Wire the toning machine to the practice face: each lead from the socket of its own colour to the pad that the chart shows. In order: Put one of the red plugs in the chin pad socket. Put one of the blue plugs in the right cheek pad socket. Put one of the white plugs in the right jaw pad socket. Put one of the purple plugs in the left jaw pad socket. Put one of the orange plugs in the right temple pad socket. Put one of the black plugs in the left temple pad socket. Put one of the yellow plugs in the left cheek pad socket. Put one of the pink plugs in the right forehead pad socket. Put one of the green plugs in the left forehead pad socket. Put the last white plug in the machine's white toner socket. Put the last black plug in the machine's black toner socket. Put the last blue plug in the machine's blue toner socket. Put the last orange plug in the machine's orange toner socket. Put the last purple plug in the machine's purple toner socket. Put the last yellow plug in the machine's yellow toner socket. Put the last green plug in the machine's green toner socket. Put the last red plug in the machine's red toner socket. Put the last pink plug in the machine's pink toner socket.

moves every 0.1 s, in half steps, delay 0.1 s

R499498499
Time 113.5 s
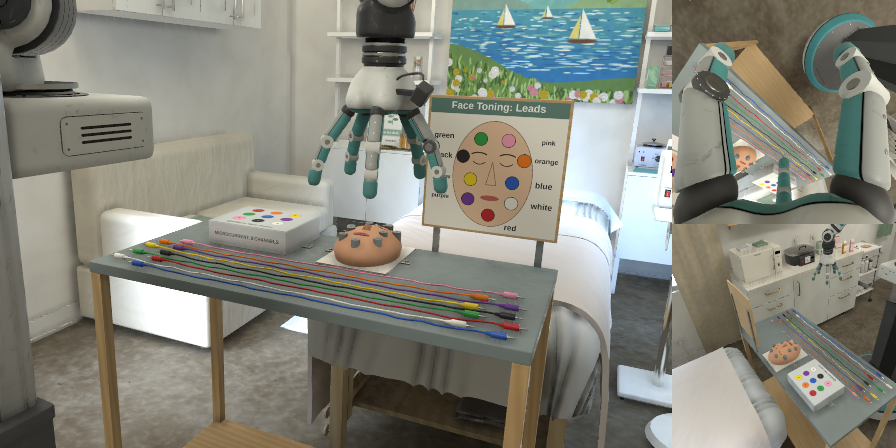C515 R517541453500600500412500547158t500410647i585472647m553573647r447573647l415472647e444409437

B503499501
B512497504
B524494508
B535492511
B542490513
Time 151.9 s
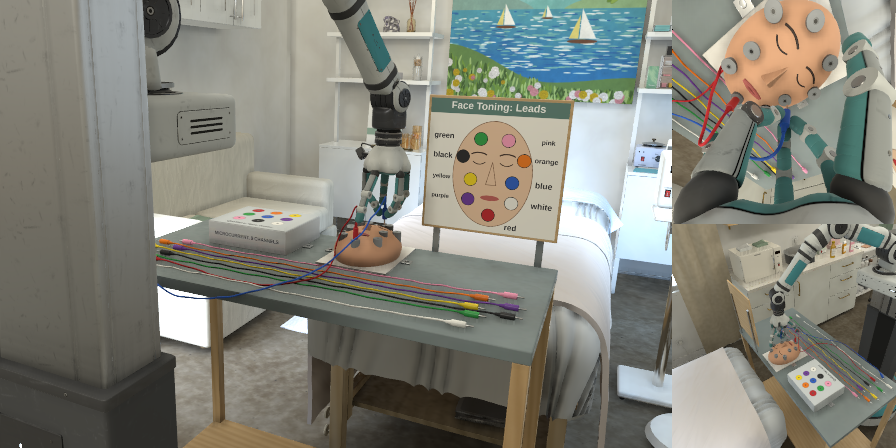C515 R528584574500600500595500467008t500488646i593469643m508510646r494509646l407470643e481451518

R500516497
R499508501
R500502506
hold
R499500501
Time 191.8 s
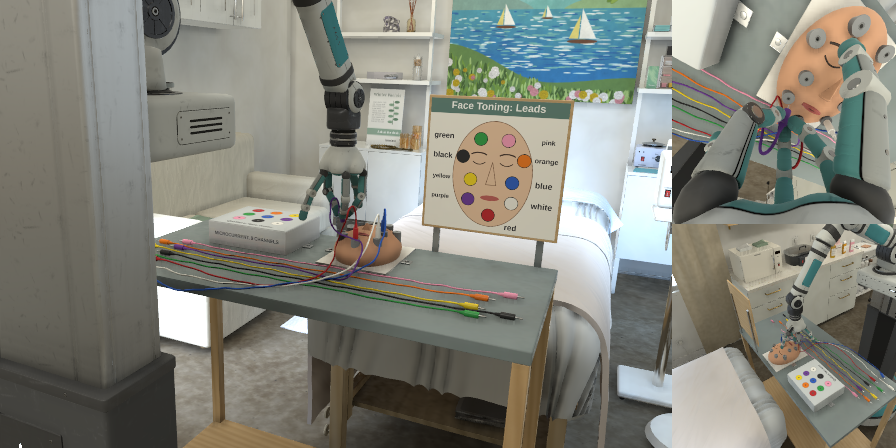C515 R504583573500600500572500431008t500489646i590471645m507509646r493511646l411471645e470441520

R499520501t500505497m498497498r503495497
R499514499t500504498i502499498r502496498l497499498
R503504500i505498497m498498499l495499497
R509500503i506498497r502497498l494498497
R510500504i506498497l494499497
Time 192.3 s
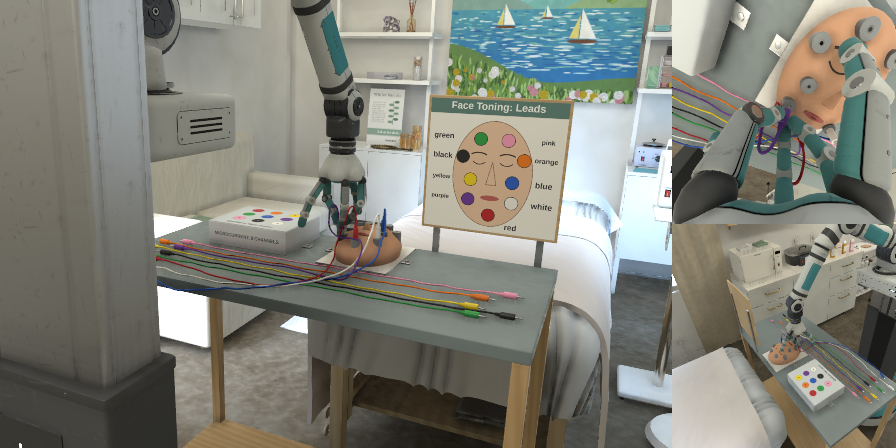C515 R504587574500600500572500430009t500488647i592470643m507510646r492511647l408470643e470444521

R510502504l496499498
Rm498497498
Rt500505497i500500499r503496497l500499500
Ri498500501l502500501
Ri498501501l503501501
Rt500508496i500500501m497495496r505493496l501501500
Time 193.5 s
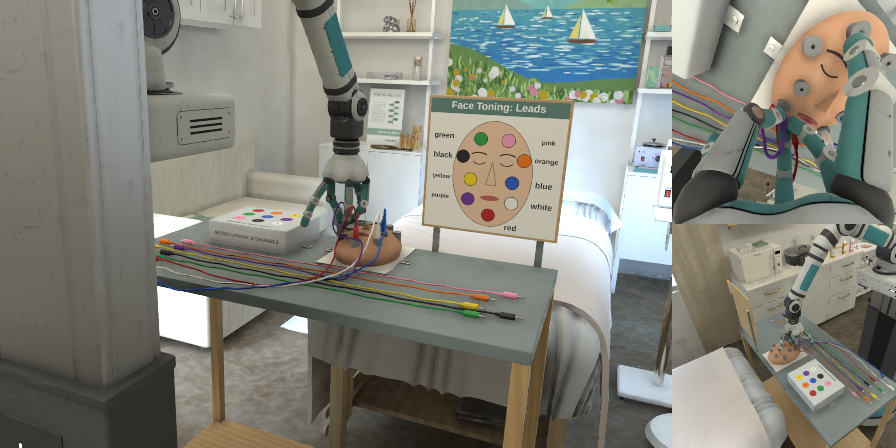C515 R506588575500600500572500430005t500491645i593470643m506508645r493511646l408470644e471445522

R499518496t500521485m489485488r513482486l504501502
R499520496t500524482i497501501m488483485r514479483
R498524493t500526479m486481483r516477481
R498526493t500527478m485480482r516477480
R497520492t500528478
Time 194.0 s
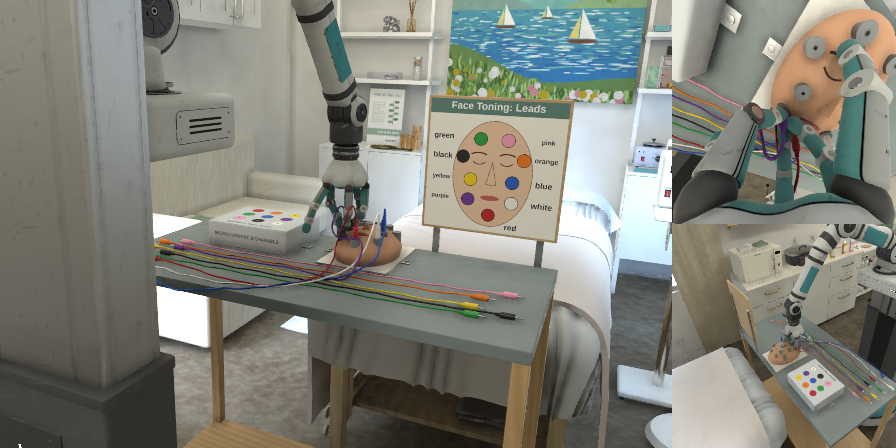C515 R506591575501600501572500430005t500491645i589471645m506508645r493510645l411471646e472447523

hold
hold
R500508494
R500500497499500501500t500522484m489484487r512482486
R500498497t500508495m496494496r504494496
Rt500500499m500500499r501500500
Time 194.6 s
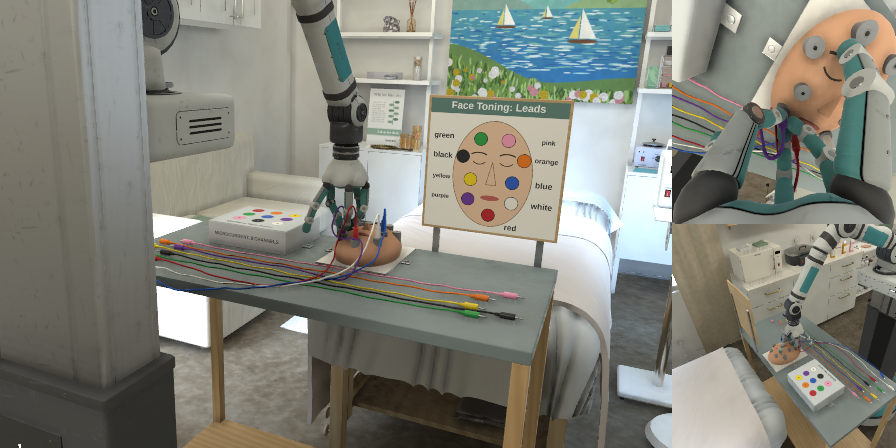C515 R506590575500600500572500430006t500490645i589471645m506509645r493511646l411471646e472447523

Rt500499500m500501500r500500499
Rr500500499
Rt500500499m500500499r500500499
Rt500498499m501502499r499502500
Rt500497499m502503499r498503500
Rt500497500m502503500r498503500
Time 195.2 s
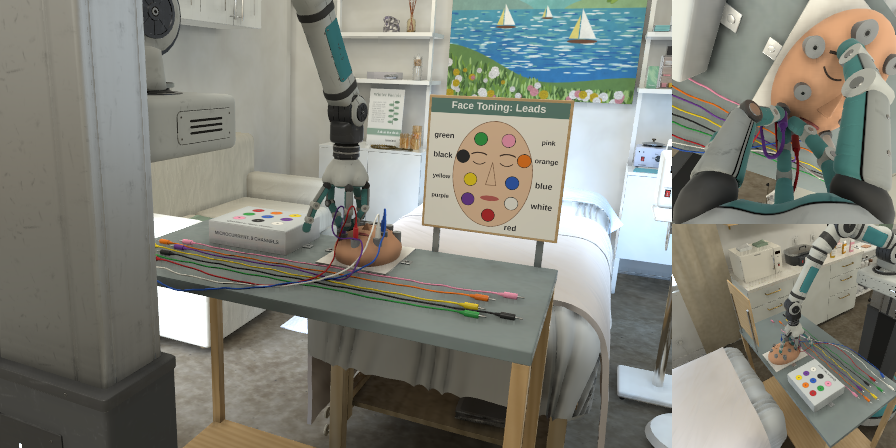C515 R506591575500600500572500430012t500487645i589471645m508511644r492513646l411471646e472447523

Rt500497500i506498497r499501500l494498497
Rt500497501i515495492m502502502r499501501l487496492
Ri516495491l484495490
Ri514496490m501502502l487496492
Rt500499501i509497493m501501501r499500500l490497493
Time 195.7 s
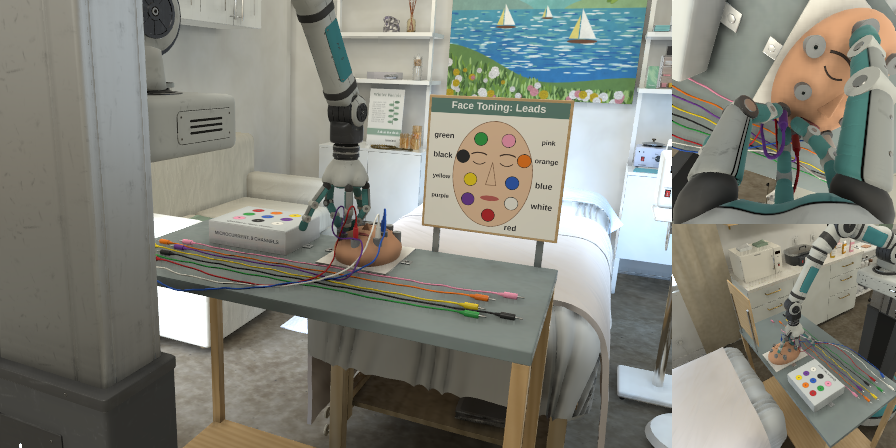C515 R506591575500600500572500430020t500483646i603466637m510514646r490515646l398467638e472447523

Rt500499501i507498494l492497493
R501496499t500499501i505498496
R501478499
R500456497
R507434490500506500500
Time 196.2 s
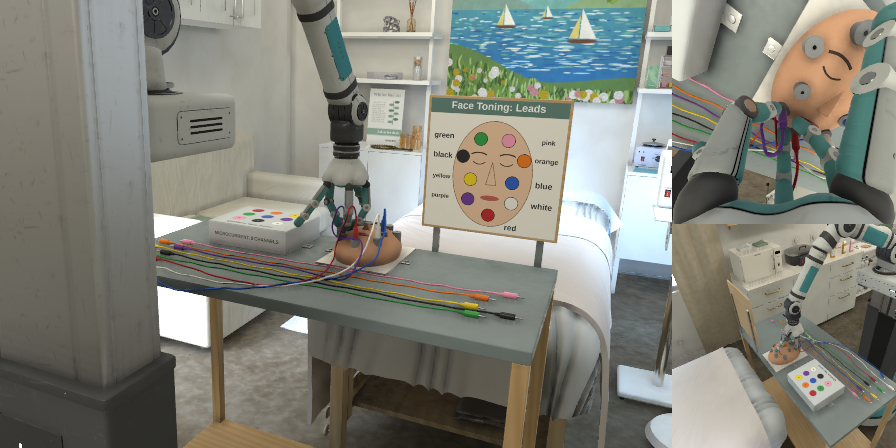C515 R506586575500600500572500430021t500481647i612463630m511515647r489515646l391464633e471444521

R518424481500514500500
R544446460500532500500
R569476436500548500500
R588496421499560501500
R595500416499566501500
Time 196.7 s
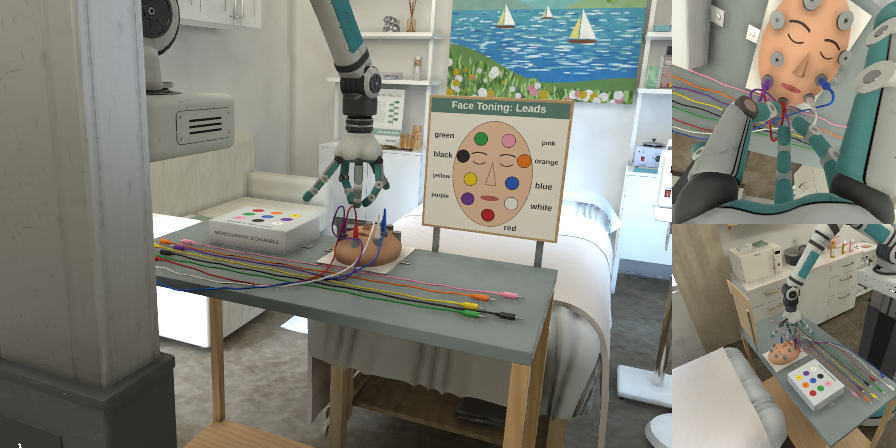C515 R517575565500600500550500413021t500481647i612463630m511515647r489515646l391464633e476436511

R596510415500564500500
R595518413500560500500
R590530415499556499500
R589538419499550499500
R586550422499544499500
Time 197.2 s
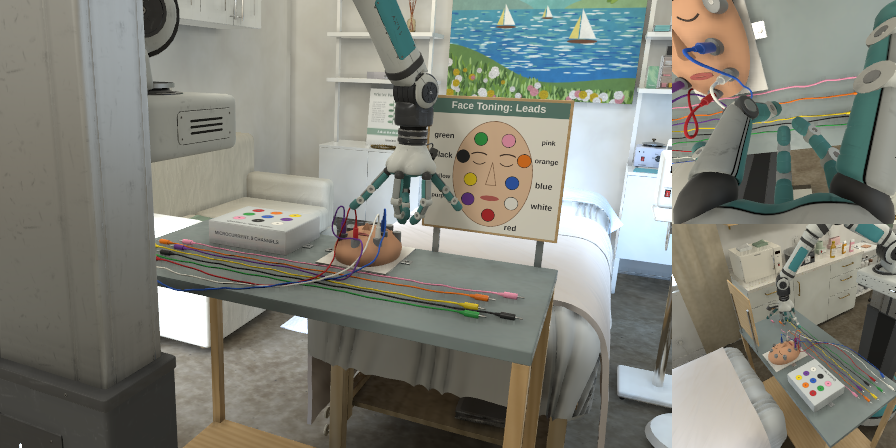C515 R545581540499600500490500401021t500481647i612463630m511515647r489515646l391464633e491442501

R585558423500538497500
R578564428500532497500
R571562435501528499500
R551550452500520500500
R532532470499512499500
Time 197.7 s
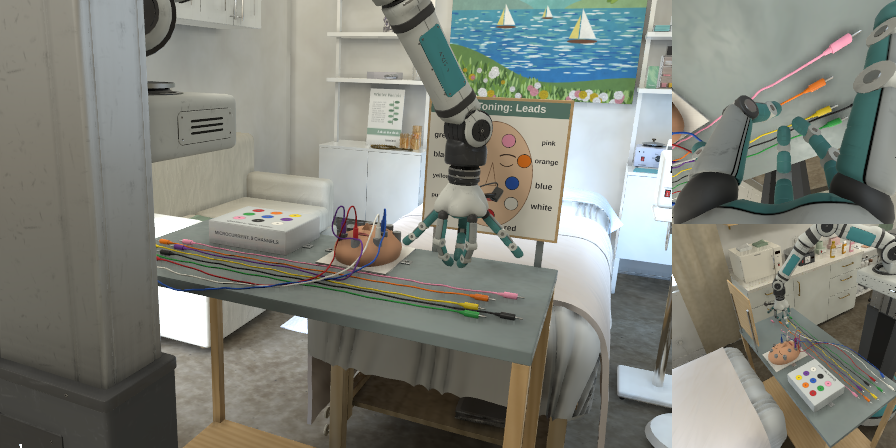C515 R565597523499600501462500407021t500481647i612463629m511515647r489515646l391464633e504459493

R512514487
R501500496
hold
hold
hold
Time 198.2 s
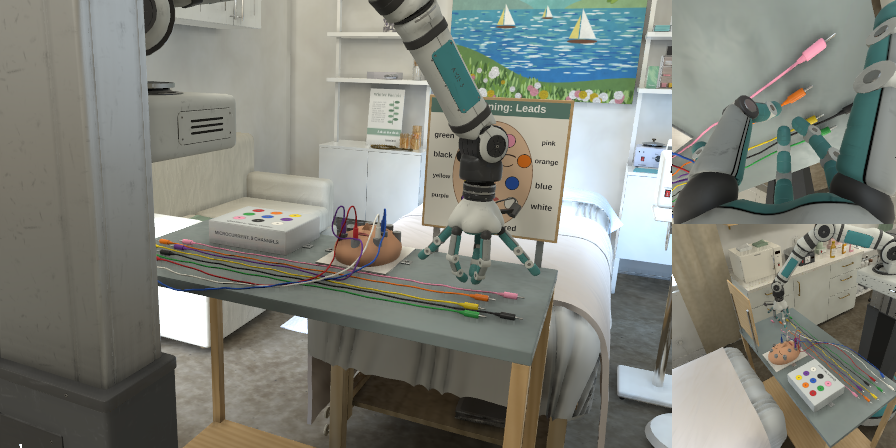C515 R568600521500600500460500409021t500481647i612463629m511515647r489515646l391464633e506461492

R497498500
R496498501
R493498502
hold
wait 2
R513508493
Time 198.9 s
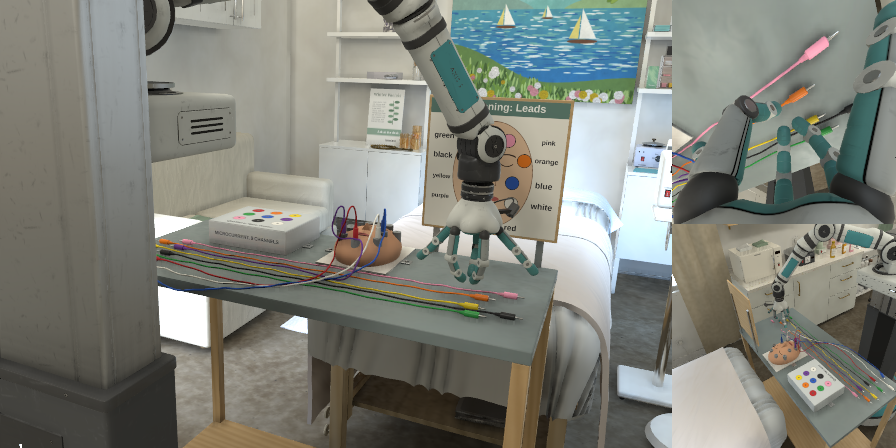C515 R567600521500600500460500409021t500481647i612463629m511515647r489515646l391464633e505461492

R525520488
R524532487
R517536491
R506532494
R500520497
